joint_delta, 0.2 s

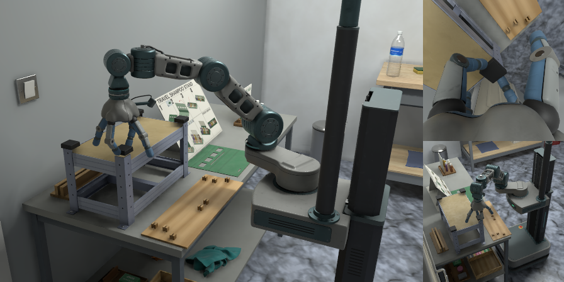R joints 23 -69 38 48 0 93 -45, 546 273 270, 0 0 -100, -1 100 0, 36, tips 0 -30 156, 98 0 156, 0 25 156, -99 0 155. Torso joints 584. Base. Camera -207 1274 791, 38 -84 -38, -91 -42 1

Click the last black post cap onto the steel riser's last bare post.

R499500502499506500495485t500521490i500500500m500468481r500500500 B500500500
